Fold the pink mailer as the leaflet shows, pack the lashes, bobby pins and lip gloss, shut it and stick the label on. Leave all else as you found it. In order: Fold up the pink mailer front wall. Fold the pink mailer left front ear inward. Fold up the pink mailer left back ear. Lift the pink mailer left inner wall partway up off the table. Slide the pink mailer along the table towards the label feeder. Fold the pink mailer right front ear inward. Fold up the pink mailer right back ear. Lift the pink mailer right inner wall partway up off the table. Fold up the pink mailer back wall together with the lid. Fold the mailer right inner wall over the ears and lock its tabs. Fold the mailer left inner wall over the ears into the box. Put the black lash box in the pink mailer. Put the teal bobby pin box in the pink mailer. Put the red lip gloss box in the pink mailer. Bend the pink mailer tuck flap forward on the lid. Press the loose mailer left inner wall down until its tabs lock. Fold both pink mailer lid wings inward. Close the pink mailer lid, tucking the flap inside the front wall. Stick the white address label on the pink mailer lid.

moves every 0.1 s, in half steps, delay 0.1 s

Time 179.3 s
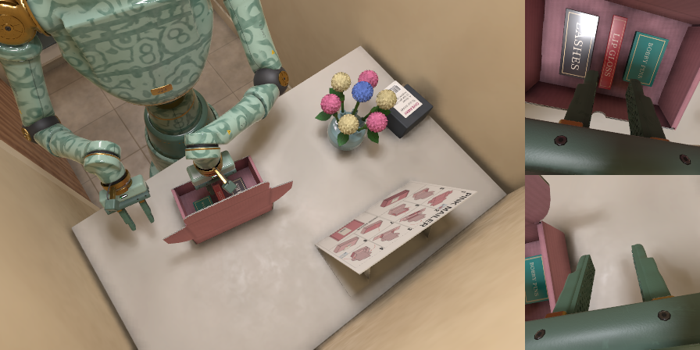C569 R421757317524583449409500457040e350739380 L471756341506599488409500458030e506723405

R500500473500496500500 L498500479500496500500 B489512491
R499498475 L498500482499496499500 B490512491
R500498476500496500500 L498498482 B491512492
R502498477 L497500483499498501500 B492510492
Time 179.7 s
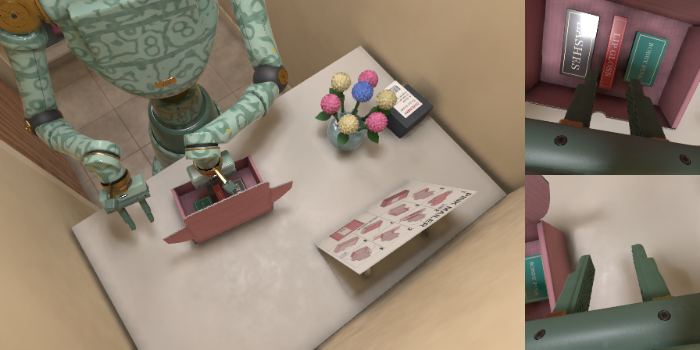C569 R421757317524583450409500458040e352737384 L470756341507599488409501457030e505722405

R499500480 L498500485499496501500 B492509493
R499498483499498499500 L498500487 B493508494
R499498486 L498498490500498500500 B494507495
R501500490500498500500 L500498492 B496505496
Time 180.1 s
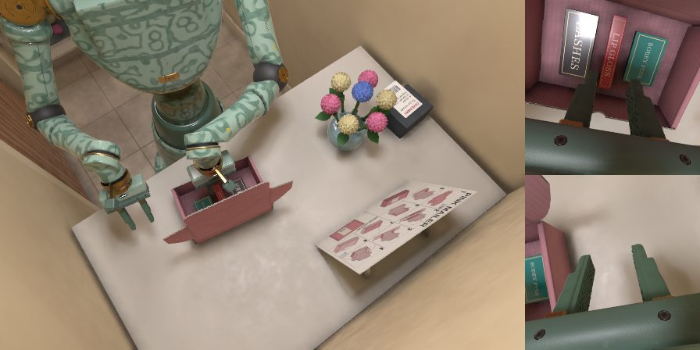C569 R421757317524583449409500458040e354736387 L470756341506599487410500457030e505721406

R500500492 B497504497
L498498496
hold
hold
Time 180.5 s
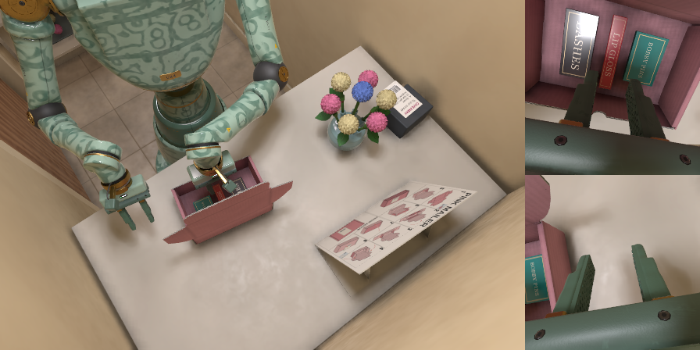C569 R421757317524583450409500458040e354735388 L471756341506599488409500458030e505720406

hold
R500500500
Re499494501 Le497496503
R500500500e497484506 L500502500e496488507
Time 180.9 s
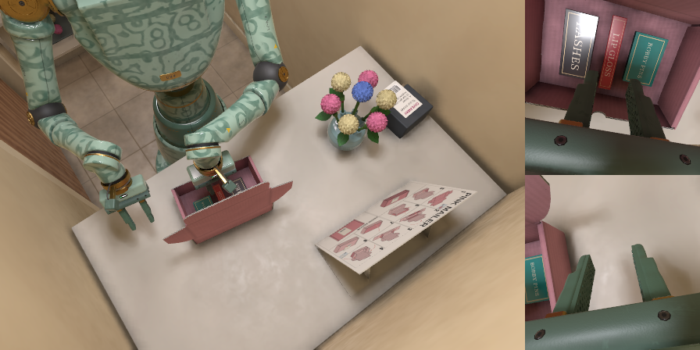C569 R421757317524583450409500458040e354735388 L471756341506599488409500458030e505720406

Re496474510 Le493478510
Re495468512 L499500501e495474512
Re495468512 Le495472512
Re496470510 Le496474510
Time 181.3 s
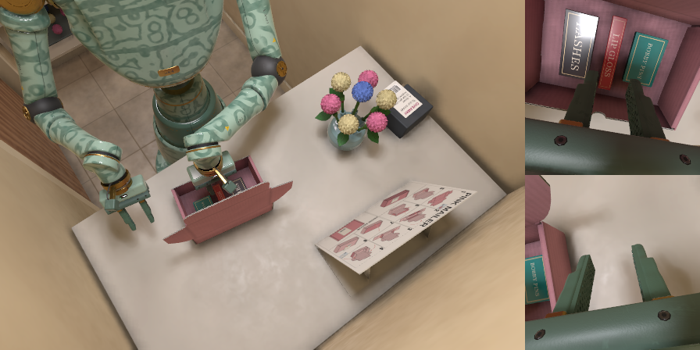C569 R421757317524583449409500458040e354730389 L471756340506599488409500458030e504716408

R500498503e499474507 L499498501e496478507
Re499484504 Le497486506
hold
hold
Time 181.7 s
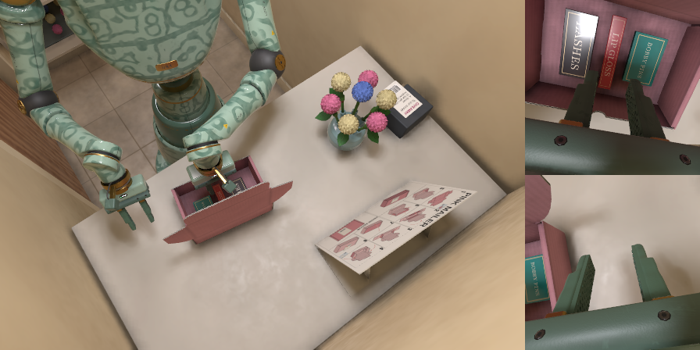C569 R421757317524583450409500458040e353725391 L470756341506599488409500458030e503712409

hold
hold
R502480504502486507500 L506476503501514499500
R503464508505472515500 L512456505504530498500
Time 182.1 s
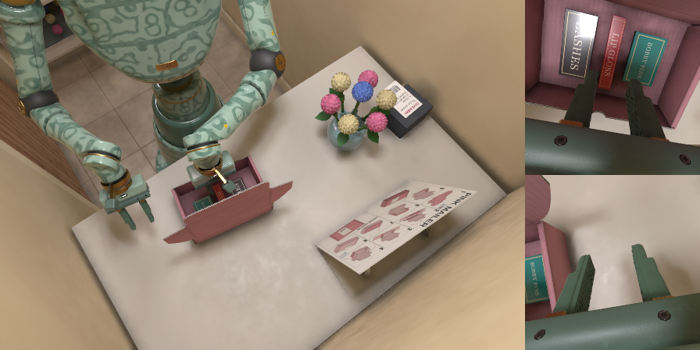C569 R421757317524583450410500457040e353725391 L470756341506599488409500459030e503712409

R503456508508466518500 L514446505506538497500
R503458511508466518500 L514446505506538497500
R503456511506466517500 L513444504506536497500
R503456511508464515500 L513446504507536498500
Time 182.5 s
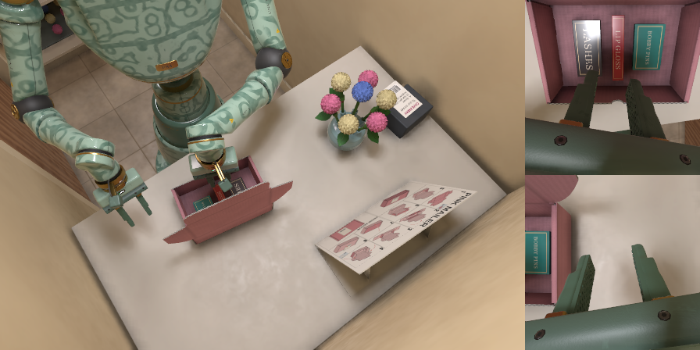C569 R422748319524588460423492437040e353721384 L473745341505599490401503484030e507708407

R505456510508464515500 L512446505506536500500
R505456510506464514500 L513446507504538498503
R505456510508464512500 L514446505504538498500
R506456508509464511500 L514444505506538500500e533448482
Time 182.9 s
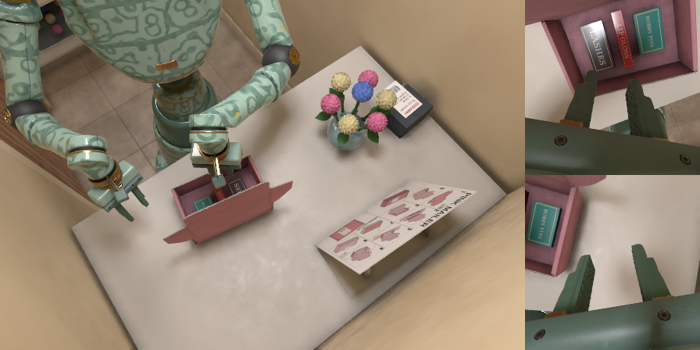C569 R423739321524592470443488419040e354716377 L476734342503600492401504510033e511702404

R509458505507462510500 L512444505506536500500e537440480
R513458501507462510500 L514446505504536498500e536438482
R517462497507462510500 L514448505506536500500e532442486
R522462491506462508500 L513444504506538500504e528442488
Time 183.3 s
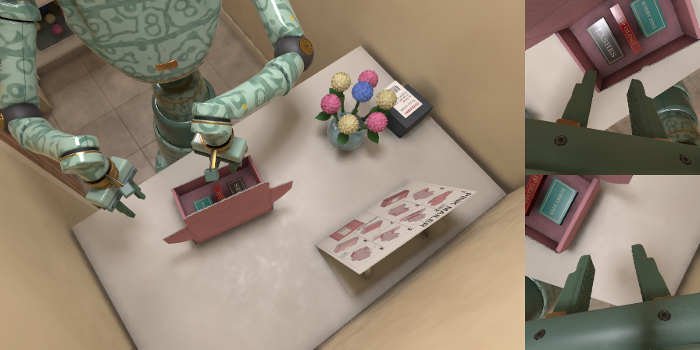C569 R425731322524595482468490406040e356709370 L479722343502600495407504537033e518692401

R526470486507462507500 L514446502506536500500e518450489
R529474478507462504500 L515446498504538501500e515452490
R532482475507464504500 L519452488504536501500e511452491
R532488475507462504500 L523460478504536501503e504458490
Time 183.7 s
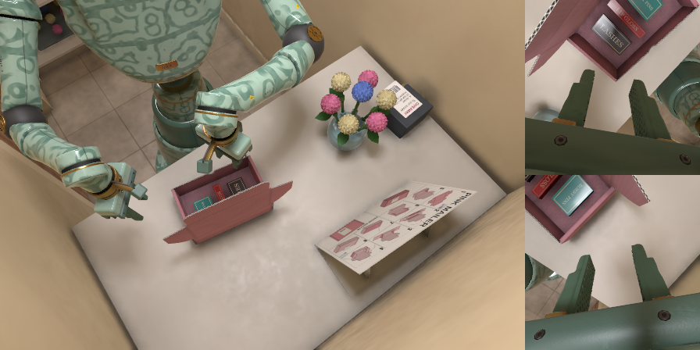C569 R430725318523597493495494400040e363701363 L482711343501600498420502560037e523681399

R531490472506462503500 L526472466504536501500e491466486
R531494472506462500500 L525484458503538500500e482476484
R531496469506462500500 L524494451501538501500
R530504468506464500500 L522502450501536501500
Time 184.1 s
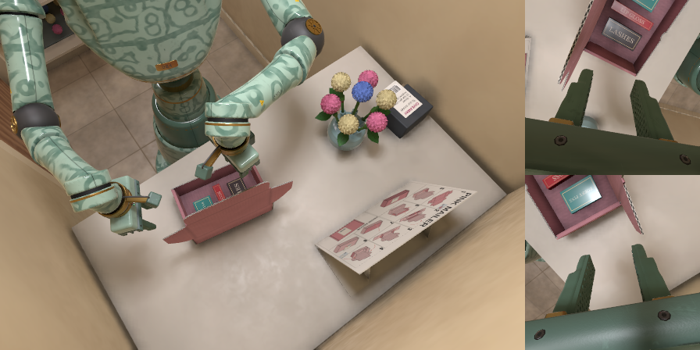C569 R437723311522597506527500404040e378693358 L487706334500600501442499581040e520673395

R530522462504470498500 L524516451501532501500
R527538462504478498500 L522526452501526501500
R517532475 L514524470500516500500
R505512488497498500500
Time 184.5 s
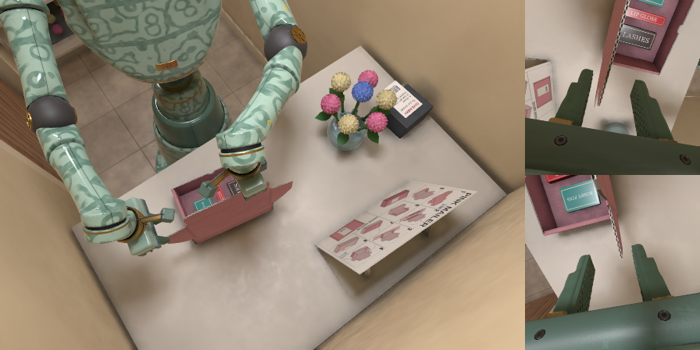C569 R442728305521597514542504409040e389685357 L491710326498600503457496590040e513674392

hold
hold
R499500501500500500500
hold
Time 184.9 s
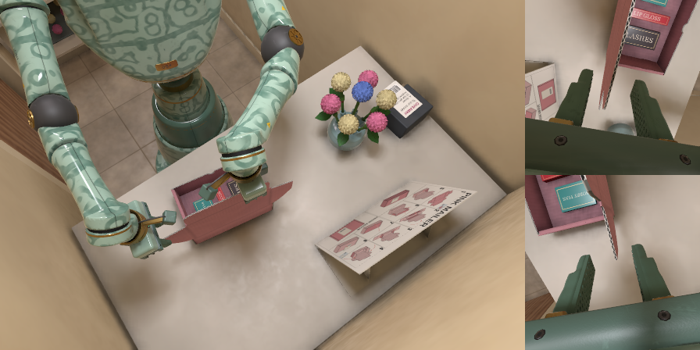C569 R442729304521597512542503409040e391684357 L492710325499600502458498591040e511674391

R501512501 L500524500
R500536503 L499566501
R500556503 L499576501
R499562501 L499546501
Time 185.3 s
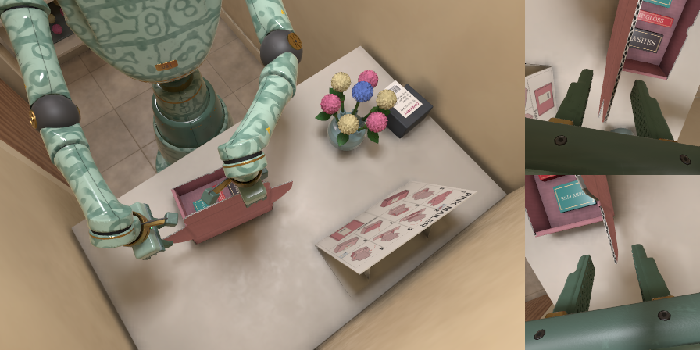C569 R443734305521597513542503409040e391685357 L492719325499600503458497591040e511678392

R499546501 L500510500500500500500
R500524503
hold
hold
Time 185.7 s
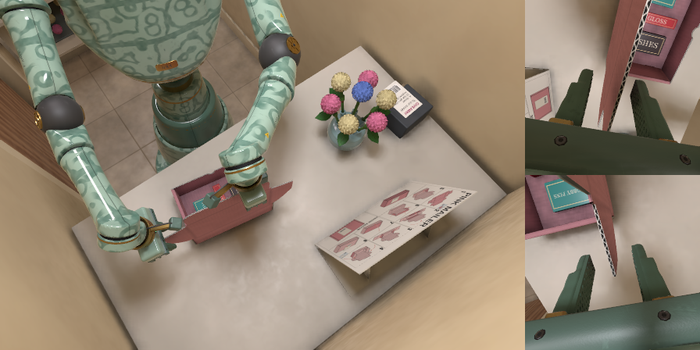C569 R443742305521597513542503409040e392687359 L492722325499600503458497591040e510681392

hold
R499498501500500500460 L499498501500500500460
hold
hold
hold
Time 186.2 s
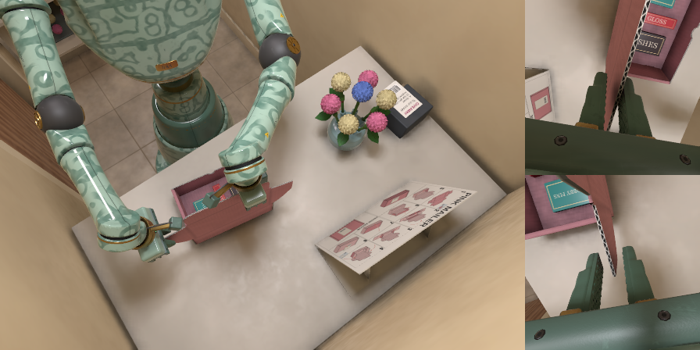C569 R443742305521597513542503409007e392687359 L492722325499600503458497591002e510681392

L501500501494498497500
L499500504487498493500
L499500507477498490500
L496500510470498486500
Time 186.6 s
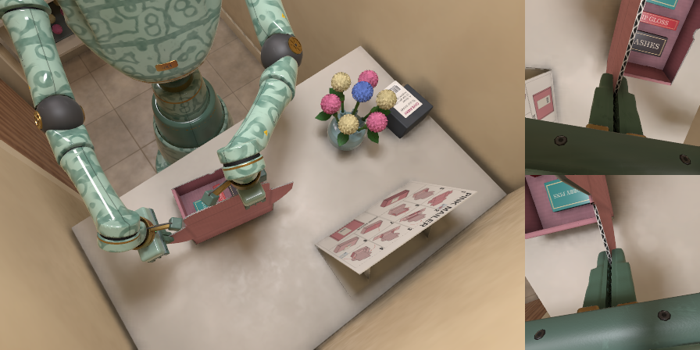C569 R442742304521597513542503409002e392687359 L491722325501600499458501591002e512683394

L496502513465500484500
R499500501 L493502513463500484500
L495504512463500484500e523544537
L495504512463500484500e518544536
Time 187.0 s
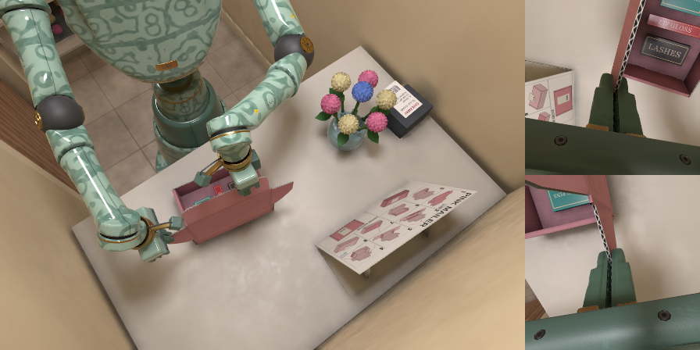C569 R443742304521597512542502409002e392687359 L491722328511596476460527588002e519690401

L496506510463500484500
L496506510463500484500
L496508510464500483500
L496508510464498483500
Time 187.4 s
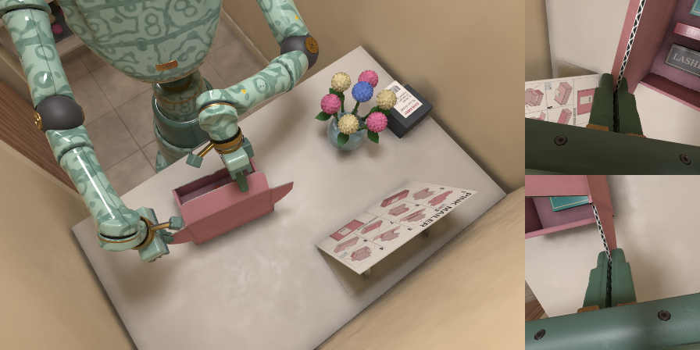C569 R443742304521597512542502409002e392687359 L489723330522585452465553577002e523699408

L496510510464498483500
L497510509464500483500
L499510507465500484500
L499512507465500484500
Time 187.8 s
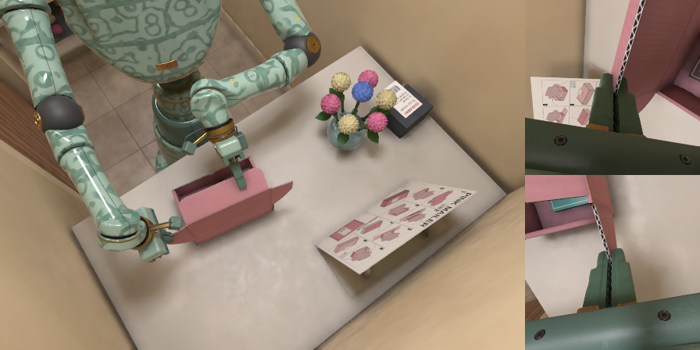C569 R443742304521597512542502409002e392687359 L488725332532566432473575560002e525704414

L497512506465500484500
L497512506464498483500
L500514506465498484500
L502514504465500484500e499510510
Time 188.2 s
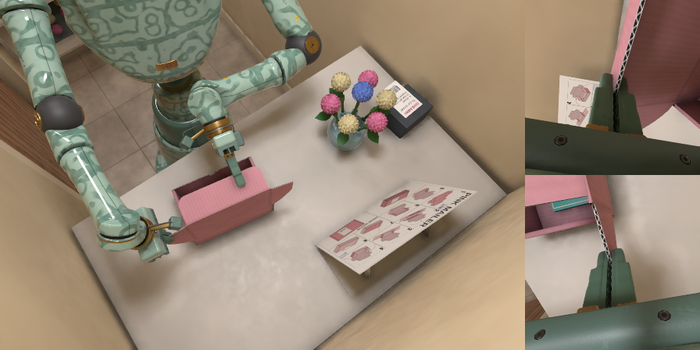C569 R443742304521597512542502409002e392687359 L488727333538541417483591538002e526708419

L500514503465500484500e495508506
L501514501467498486500
L501514501467498486500
L501514501465498484500
